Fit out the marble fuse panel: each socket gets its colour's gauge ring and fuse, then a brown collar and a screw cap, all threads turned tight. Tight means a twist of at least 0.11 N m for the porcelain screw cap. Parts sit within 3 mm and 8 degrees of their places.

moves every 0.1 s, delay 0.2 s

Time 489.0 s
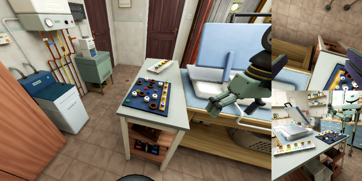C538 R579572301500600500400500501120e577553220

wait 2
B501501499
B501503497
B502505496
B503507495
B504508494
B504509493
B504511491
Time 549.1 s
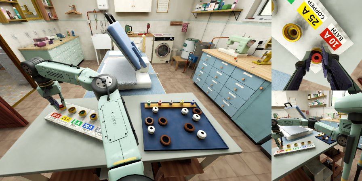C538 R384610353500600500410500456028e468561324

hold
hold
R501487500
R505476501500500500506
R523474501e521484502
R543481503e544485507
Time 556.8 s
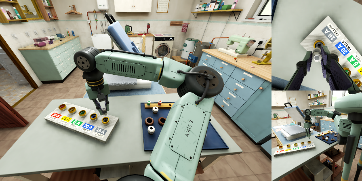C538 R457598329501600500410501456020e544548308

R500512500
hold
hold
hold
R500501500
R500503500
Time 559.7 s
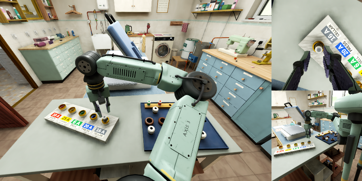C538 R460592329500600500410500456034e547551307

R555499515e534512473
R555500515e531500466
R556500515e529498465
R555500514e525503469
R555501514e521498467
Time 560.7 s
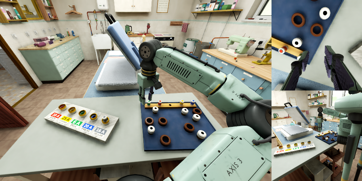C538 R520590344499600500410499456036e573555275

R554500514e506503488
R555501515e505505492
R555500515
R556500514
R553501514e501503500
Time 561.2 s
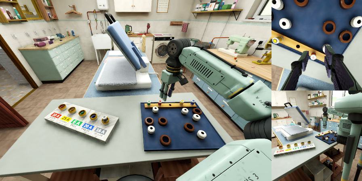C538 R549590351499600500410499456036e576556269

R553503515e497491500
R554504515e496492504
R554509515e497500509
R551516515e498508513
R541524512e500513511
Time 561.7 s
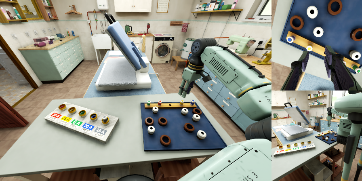C538 R578592358499600500410499456036e576556271

R531530509e502516508
R516529505e504515503
R505522503e503510499
R500513502
hold
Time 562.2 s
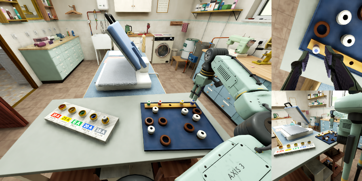C538 R592604361499600500410499456036e576563274

R499500500
hold
R500501500
R500506500
R499512500
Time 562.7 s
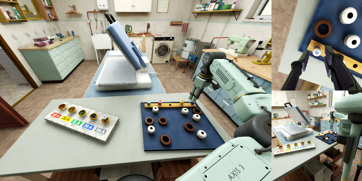C538 R592606361500600500410500456036e577563274

R499514500
R499513500500500500481
R500509500
R500505500
hold
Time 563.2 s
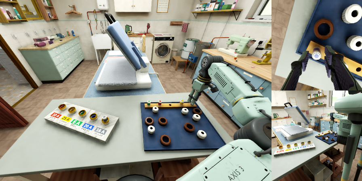C538 R592612361500600500410500456032e578567273

hold
hold
hold
R500489500
R499475500
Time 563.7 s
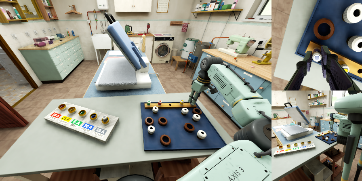C538 R592612361500600500410500456020e578567273

R496460500e493478505
R490453498e491473504
R476456495e493475499
R460468493e497483494
R450480491e499487492
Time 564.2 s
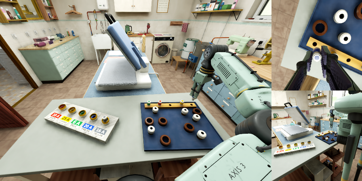C538 R587594360500600501410500456020e575557274

R447489490e500491492
R445495489e500494495
R444497489e499495497
R443499489e498495500
R444501489e497495502
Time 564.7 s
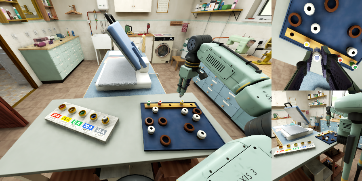C538 R556587355501600500410501456020e574552270

R444501490e495494506
R444501490e493493509
R444500490e491492511
R443500489e490492513
R445500489e488491516
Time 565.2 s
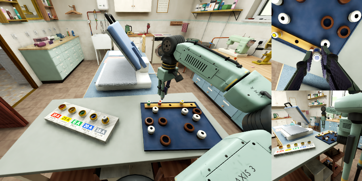C538 R527587350501600500410501456020e571548273

R444500490e486490518
R445500490e486499524
R445500490e485506529
R444501489e481501529
R445501489e477495527
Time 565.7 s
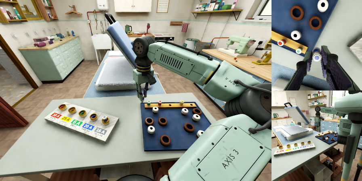C538 R500588346501600500410501456020e564546285

R445500489e474502532
R444500490e471503533
R444500490e468499530
R445499490e465504532
R444500489e462505531
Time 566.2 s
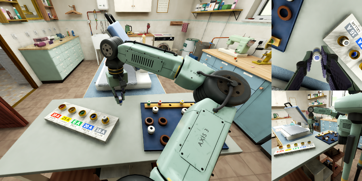C538 R471588341501600500410501456020e550545301

R445502490e460498525
R445505489e458496522
R450510490e460510525
R464524493e473521522
R482535497e490521513
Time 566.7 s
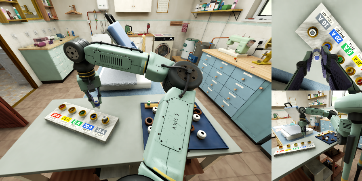C538 R442590336501600500410501456020e528547316

R495533499e501515506
R500523500
R501513500
hold
hold
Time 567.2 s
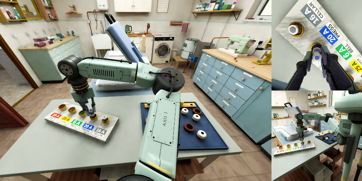C538 R438603335500600500410500456020e526554320

hold
R500501501
R500503501
R500504500
R500505500
R500506500
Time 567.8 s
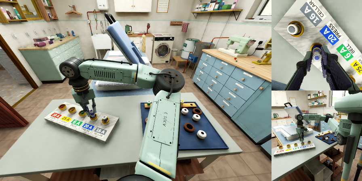C538 R438604335500600500410500456020e526554320

R500506500
R500505500
R500505500
R500505500
hold
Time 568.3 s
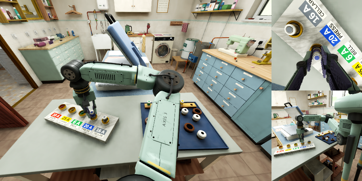C538 R438608335500600500410500456020e526556321

R500501500500500500510
hold
hold
hold
hold
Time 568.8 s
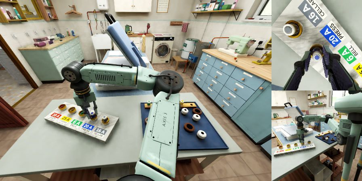C538 R438608335500600500410500456030e527556321

hold
R500489500
R501476500e499488496
R504463501e500482493
R509458503500500500506e504482491
R525467509e517490489
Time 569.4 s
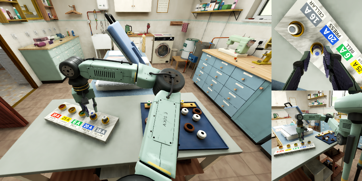C538 R438600335500600500410500456030e526552319

R541482514e531500486
R551494518e539507484
R552499518e538510483
R552501518e536510482
R552501517e533511482
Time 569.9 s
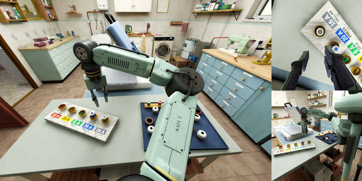C538 R462590343500600500410500456036e541552311

R552500518e530510482
R551500518e528501477
R552500518e526493473
R552500517e523496475
R552502517e520505481
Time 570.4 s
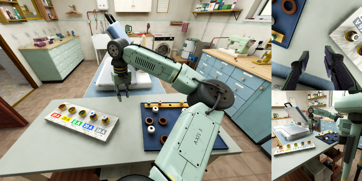C538 R486590350500600500410500456036e557554300

R550505517e518510484
R550510518e516503482
R547516516e514499481
R537524512e512504486
R524530508e510513492
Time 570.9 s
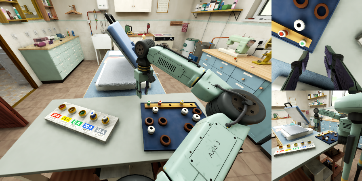C538 R513594359500600500410500456036e566556290

R512529505e507514497
R503521501e504510499
R500511500
hold
hold
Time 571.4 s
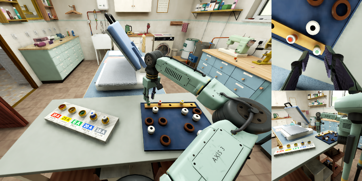C538 R519606361500600500410500456036e569562287

hold
R499506500
R499512500
R500515500
R500513499500500500481
R500509499
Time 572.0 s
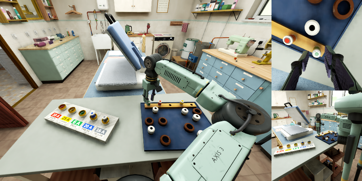C538 R519610361500600500410500456036e570564288

R500505500
hold
hold
hold
hold
